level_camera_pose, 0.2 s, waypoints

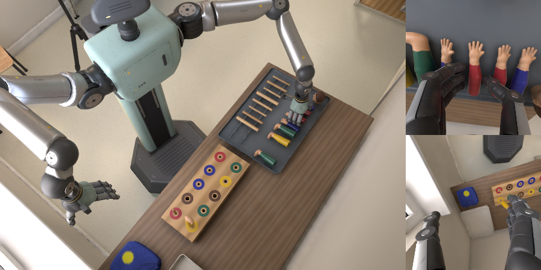R -403 992 250, 0 100 0, 77 0 64, 126, tips 0 -75 145, 23 74 147, 0 74 147, -23 74 147. L 368 1430 773, 9 99 -13, 60 6 80, 32, tips 0 25 145, 23 -24 146, 0 -24 147, -23 -24 147. Base. Camera 1454, -6 90 44, 100 6 0
R399748312500600500577500564126t500500500i500500500m500500500r500500500 L592858443509599487560506580032t500500500i500500500m500500500r500500500 B500500500

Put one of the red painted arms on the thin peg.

L592858443508599487560506580031i500501500
